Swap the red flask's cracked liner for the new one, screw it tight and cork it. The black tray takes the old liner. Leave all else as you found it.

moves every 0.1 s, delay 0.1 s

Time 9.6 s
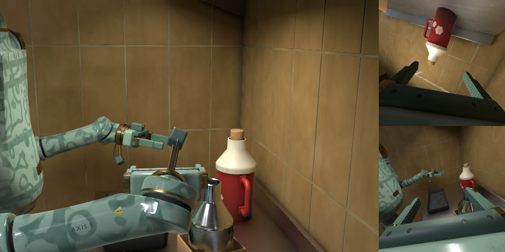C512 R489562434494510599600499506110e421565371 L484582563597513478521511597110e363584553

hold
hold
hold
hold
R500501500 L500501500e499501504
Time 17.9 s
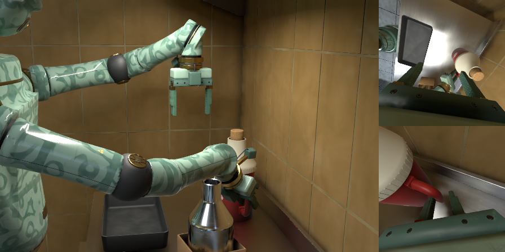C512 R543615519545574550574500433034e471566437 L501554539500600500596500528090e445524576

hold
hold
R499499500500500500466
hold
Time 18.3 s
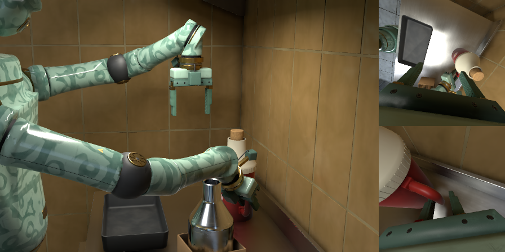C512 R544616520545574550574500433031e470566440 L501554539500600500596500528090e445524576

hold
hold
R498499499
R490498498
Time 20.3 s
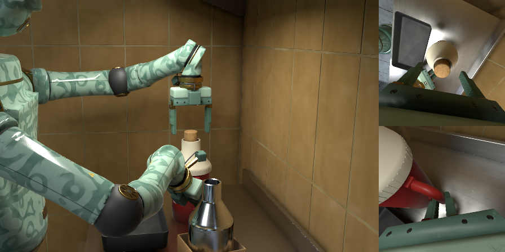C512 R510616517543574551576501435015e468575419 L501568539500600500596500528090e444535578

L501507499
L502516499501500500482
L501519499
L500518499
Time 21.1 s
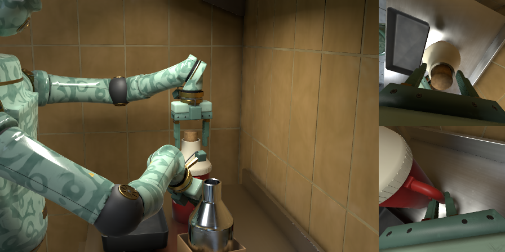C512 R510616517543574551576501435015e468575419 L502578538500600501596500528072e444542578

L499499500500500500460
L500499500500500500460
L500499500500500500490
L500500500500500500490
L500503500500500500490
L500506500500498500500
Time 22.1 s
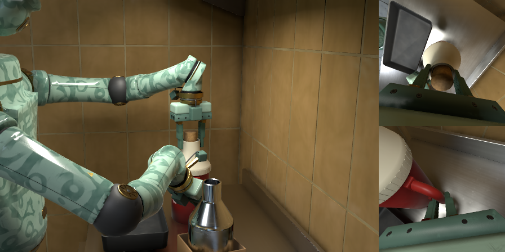C512 R510616517543574552577501436015e468574419 L501578538500600501590500543053e444542578

L501505501500439500500
L501503500500440500500
L501501500500442500500
L500499500500442499500
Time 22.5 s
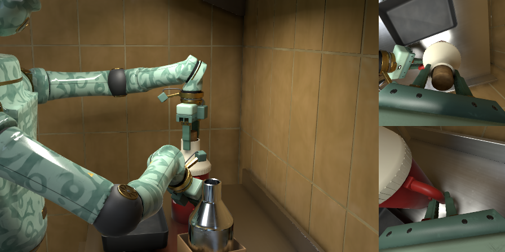C512 R510616517543574551576501435015e468575419 L502578539499600501528500596053e444535579

L500499499500443499500
L500499499500443499500
L500499499501443499500
L501499499500442499500
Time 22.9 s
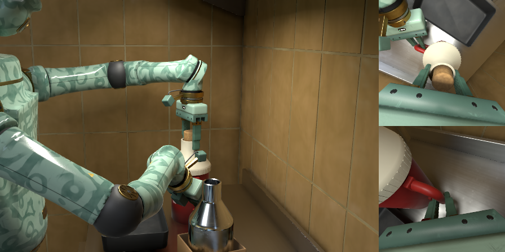C512 R510616517544574551576501435015e468575418 L501578539499600501446499584053e443528580

L501499499500443499500
L501499499500443499500
L501499498501442499500e499480495
L501499498501442499500
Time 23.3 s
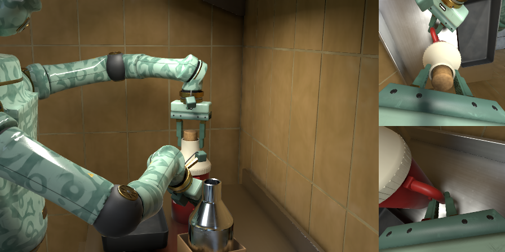C512 R510616517543574551576501434015e468575418 L501578539499600501401499515053e442522580

L501499499500443499500
R498501501 L501499499500443499500
L501499499500443499500
L501499499501442499500e498480491
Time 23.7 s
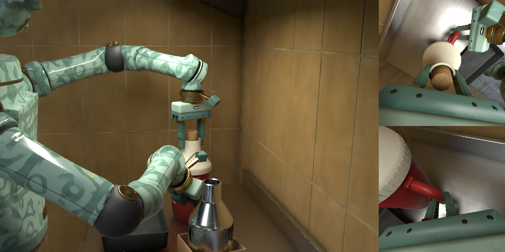C512 R510616517543574551575501434015e468575418 L501578539499600501424500435053e442515578

L501499499501442499500
L501499499500442499500e499490495
L501499500500443499500e500498499
L501499500500443499500e500503502
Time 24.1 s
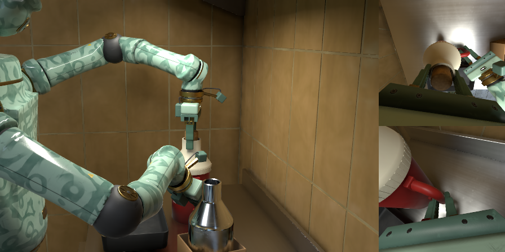C512 R510616517543574551575502434015e468575418 L501578539499600501499501400053e441508575

L500499500500443499500e501502501
L500499500500446499500e500499500
L500499500500466499500
L501499500500487500516
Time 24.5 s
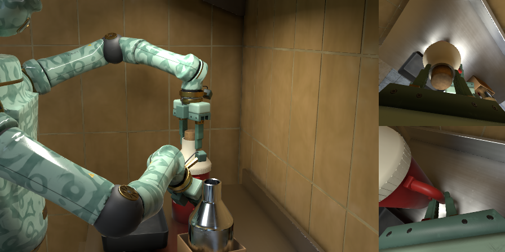C512 R510616517544574551575501434015e468575418 L501577539499600501577501436053e441508575

hold
hold
L499500500
L499500500500504500500
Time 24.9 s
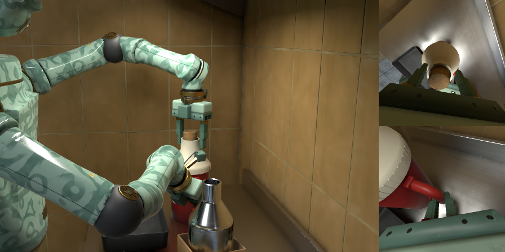C512 R510616517544574551576500435015e468575418 L502577539499600501580501440069e441508574

L499500500500525500500
L499500500500547500500
L500500500500557500500
L500500500500559500500
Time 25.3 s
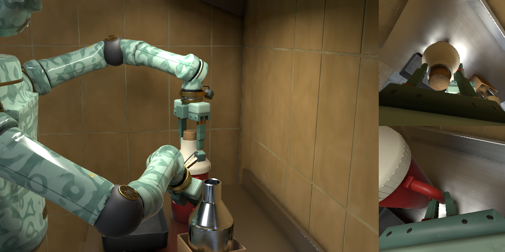C512 R510616517544574551576500435015e468575418 L502577539499600501554501416069e441511576

L499499500500559500500
L499499500500559500500
L499500500500559500500
L500500500500559500500
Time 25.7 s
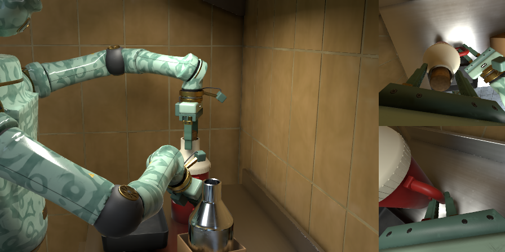C512 R510616517544574551576500435015e468575418 L502577538500600501468500405069e442519579

L500500500500560501500
L499500500501559500500
L499500500500559500500
L499500500500559500500
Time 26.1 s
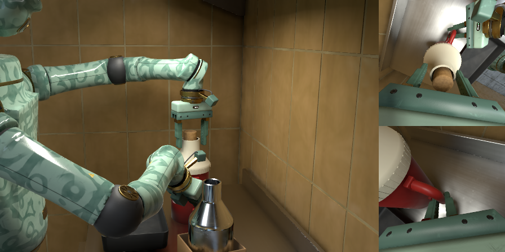C512 R510616517544574551576500435015e468575418 L502577539500600501406500466069e443526580

L500500500500559500500
L500500499500559500500
L499500499500559500500
L499500500501559500500
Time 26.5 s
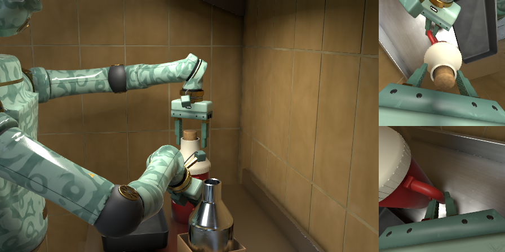C512 R510616517544574551576500435015e468575418 L502577538500600500421499561069e444535579

L500500501500559500500
L500500500500559500500
L499500500500559500500
L499500500500559500500
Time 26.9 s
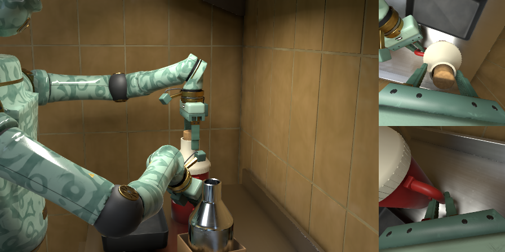C512 R510616517544574551576500435015e468575418 L502577539500600500487499599069e444540578

L499500500500559501500e501509496
L500500500500559500500e501502498
L500499500500559500500
L499499500500554500500
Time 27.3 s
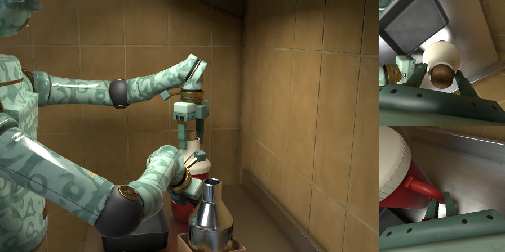C512 R510616517544574551576500435015e468575418 L502578539499600501569500572069e445544577

L499500499500534500500
hold
L499500500500502500500
hold
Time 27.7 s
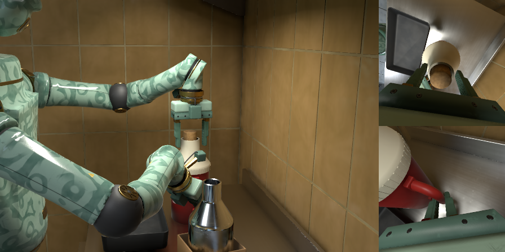C512 R510616517544574551576500435015e468575418 L502577538500600501596500528069e445547575

hold
L500500500500499500460
L500500500500499500460
L500500501501500500460
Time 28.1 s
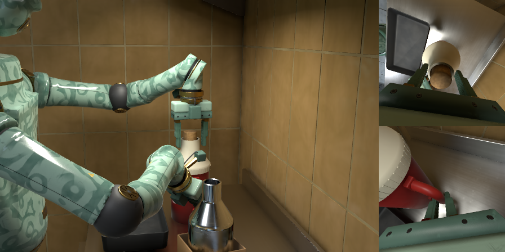C512 R510616517543574551576501435015e468575418 L502577538500600500596500528053e445547575

L500500501500500500490
L500500501500496500490
L500499500501475500490
L500499500501453500500
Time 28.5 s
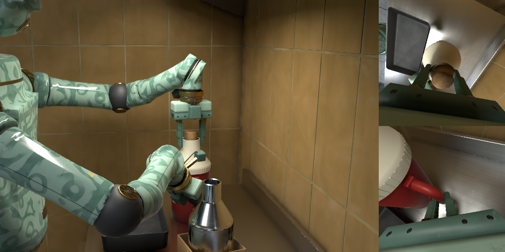C512 R510616517544574551576500435015e468575418 L502577538500600500595500530053e445547576

L500499500500443500500
L500499500500441500500
L500499500500440500500
L500499499500440500500
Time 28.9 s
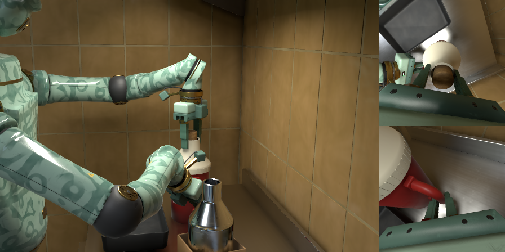C512 R510616517544574551576500435015e468575418 L502577539500600501547499588053e444540578

L500499499500441500500
L500499499500441500500
L500499499500440499500
L500499498500440499500
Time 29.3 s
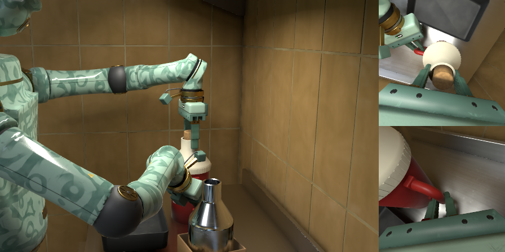C512 R510616517543574552576501435015e468575418 L502577539499600501460499592053e443532580

L500499498500441499500
L501499498500441499500
L501499498500441499500
L501499498500441499500
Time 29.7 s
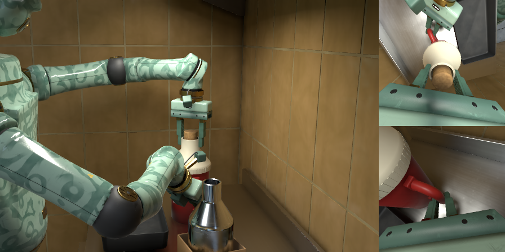C512 R510616517543574552576501435015e468575418 L501577539499600501404498526053e443525580

L501499498500441498500
L501499498500440498500
L501499498500440498500
L501499498500441498500
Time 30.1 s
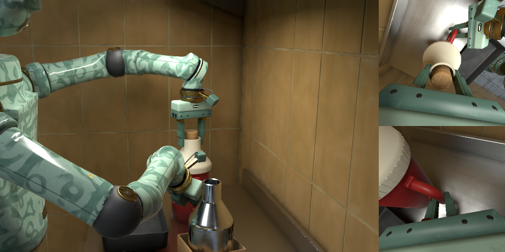C512 R510616517543574552576501435015e468575418 L501577539498600501419499441053e442518579

L501499498500441498500
L501499499501441499500
L502499499501441499500
L501499499501441499500
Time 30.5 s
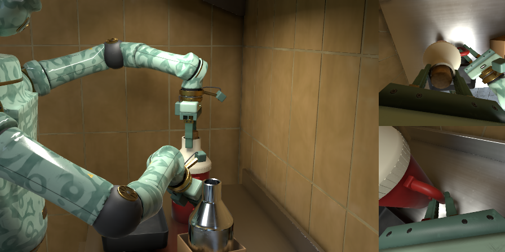C512 R510616517543574552576501435015e468575418 L501577539499600501495501400053e441512577

L501499499501440499500e499491495
L501499499501445499500e499498499
L501499500500466499500
L500500500500488499516
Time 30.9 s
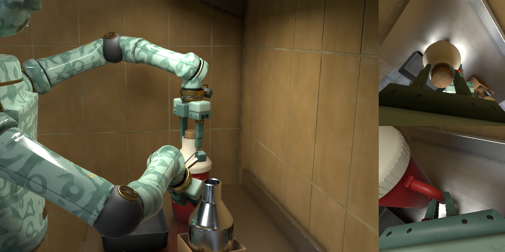C512 R510616517543574551576501434015e468575418 L502577538499600501573501432053e441508575

hold
hold
hold
L500499500
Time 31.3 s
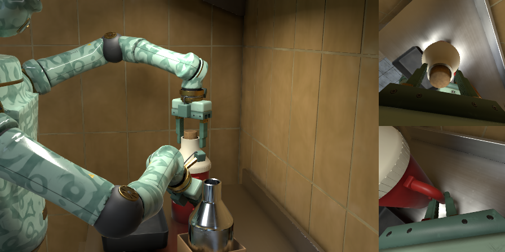C512 R510616517544574551576500435015e468575418 L502577538500600501580501440069e441508575

hold
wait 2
L498500500500524500500
L497500501500549500500
L498500502500559500500
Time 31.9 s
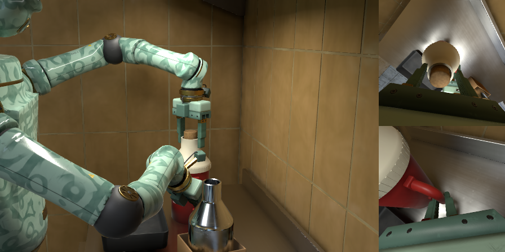C512 R510616517544574551576500435015e468575418 L501577539500600500554501416069e441511577

L499499501500559500500
L500500500501559501500
L500500500501559501500
L500500500500559500500
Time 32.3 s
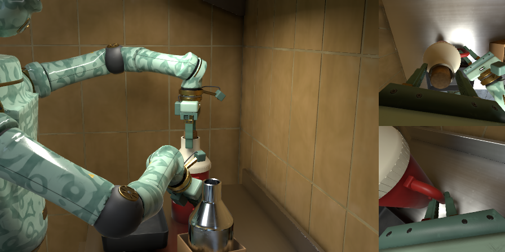C512 R510616517544574551576500435015e469575418 L501576539499600501479501402069e441517579

L499500500500559500500
L499500500500559500500e501513502
L500500500500559501500
L500500500500559500500
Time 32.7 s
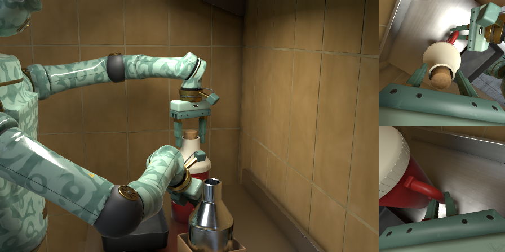C512 R510616517544574551576500435015e468575418 L501576539500600501411500455069e442524580

L499500500500559500500
L499500500500559500500
L500500500500559500500
L500500500500560500500
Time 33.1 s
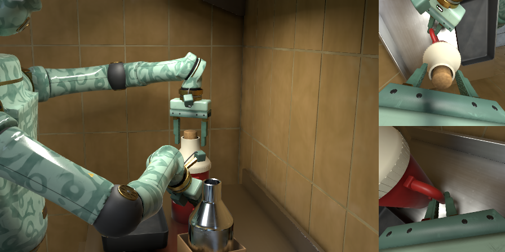C512 R510616517544574551576500435015e468575418 L501577539500600501409499542069e443531581

L500499500500559500500
L499500500500559500500
L499500500500559500500
L500500500501559500500
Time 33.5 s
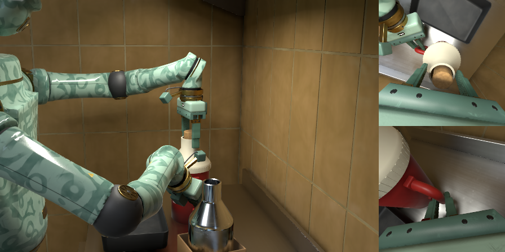C512 R510616517544574551576500435015e468575418 L501576539500600500475500597069e443538579

L500500500501559500500
L500500500500559501500e502511495
L499500500500559501500e501505498
L499500500500559500500
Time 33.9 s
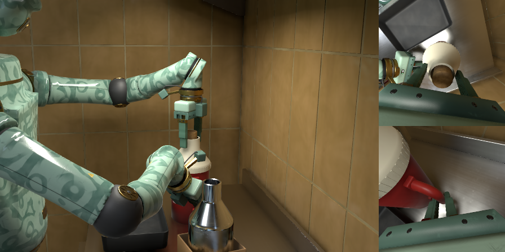C512 R510616517544574551576500435015e468575418 L501577539499600501560500580069e444543577

L499499500500555500500
L500500499500534500500
L500500499500512500460
L500500500500502500460
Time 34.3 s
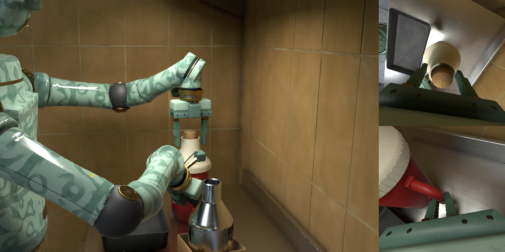C512 R510616517544574551576500435015e468575418 L501576539500600501596500528066e445547576

L500500501500499500460
L500500501500499500490
L500500501500495500490
L500499500500475500490
L500499500500453500500
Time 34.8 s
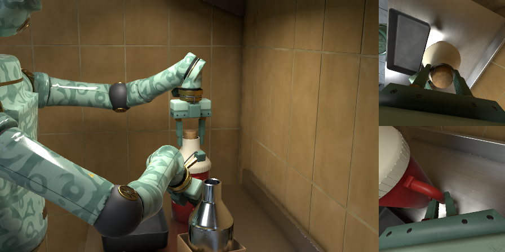C512 R510616517544574551576500435015e468575418 L501576539500600501595500530053e445547576

L500499500500442500500
L499499500500441500500
L499499500500441500500
L500499500500441500500
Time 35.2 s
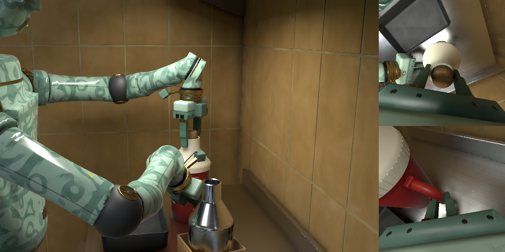C512 R510616517544574551576500435015e468575418 L501576539499600501546500589053e444540579

L500499500500441499500
L500499500500440499500
L500499499501441499500
L500499499501441499500
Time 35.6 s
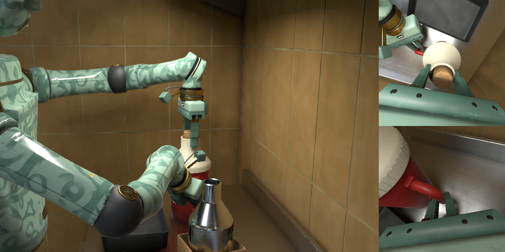C512 R510616517543574551576500435015e468575418 L501576539499600500450499586053e443530580

L500499500501441499500
L500499500500441499500
L500499500501441499500
L500499499501441500500
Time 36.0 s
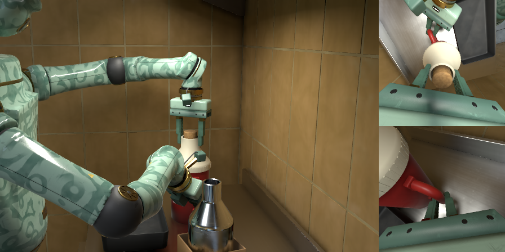C512 R510616517543574552576500435015e468575418 L501576539499600500404499526053e442525581

L500499499501440500500
L500499499501441500500
L500499500501441500500
L500499500501440500500
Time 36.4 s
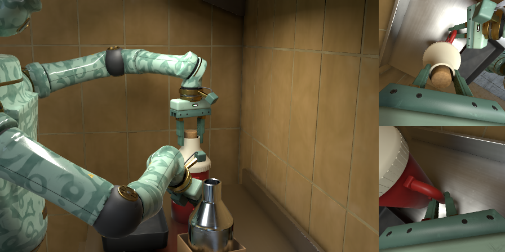C512 R510616517543574552576501435015e468575418 L501576539499600500419500442053e442518579

L500499500501440500500
L500498500501440500500
L500498500501441500500
L500497500501441500500
